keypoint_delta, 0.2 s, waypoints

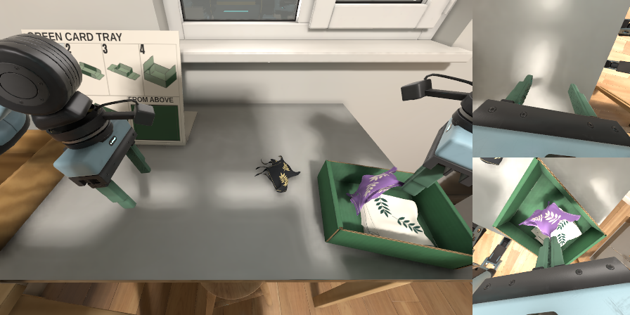R 301 250 178, 0 100 1, 73 -1 68, 2. L -195 285 206, 14 99 0, 0 0 -100, 72. Base. Head 0 46. Camera 1148, 0 72 70, 100 0 0

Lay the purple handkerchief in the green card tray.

R506512494496500497502500503 L500500500 B500500500
